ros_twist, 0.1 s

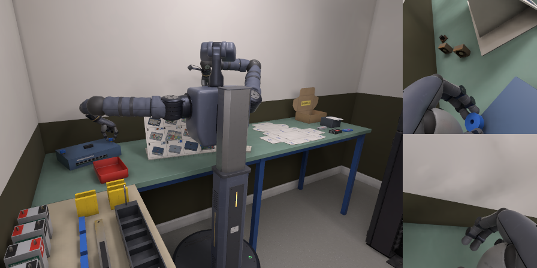R 465 -143 329, 0 0 -100, 86 -50 0, 30, tips 15 24 124, 24 69 125, 6 69 125, -10 40 66, -21 39 60. L 490 479 85, 1 0 -100, -10 99 0, 17, tips 15 -31 124, 23 -63 125, 6 -63 125, -10 -43 56, -22 -42 51. Base. Camera -947 565 547, 86 -42 -31, -44 -90 1

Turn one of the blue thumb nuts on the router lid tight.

right_twist: {linear: {x: 0.000, y: 0.000, z: 0.000}, angular: {x: 0.00, y: 0.00, z: 0.00}}
right_gripper: {position: 0.030}
right_thumb: {thumb_x: 0.000, thumb_y: 0.000, thumb_z: 0.000}
right_index: {index_x: 0.000, index_y: 0.000, index_z: 0.000}
right_middle: {middle_x: 0.000, middle_y: 0.000, middle_z: 0.000}
right_ring: {ring_x: 0.000, ring_y: 0.000, ring_z: 0.000}
right_little: {little_x: 0.000, little_y: 0.000, little_z: 0.000}
left_twist: {linear: {x: -0.006, y: -0.001, z: -0.001}, angular: {x: 0.00, y: 0.03, z: -2.07}}
left_gripper: {position: 0.003}
left_thumb: {thumb_x: -0.002, thumb_y: 0.035, thumb_z: 0.015}
left_index: {index_x: 0.005, index_y: -0.018, index_z: 0.009}
left_middle: {middle_x: 0.003, middle_y: -0.017, middle_z: 0.007}
left_ring: {ring_x: 0.000, ring_y: 0.000, ring_z: 0.000}
left_little: {little_x: 0.000, little_y: 0.000, little_z: 0.000}
cmd_vel: {linear: {x: 0.000, y: 0.000}, angular: {z: 0.00}}
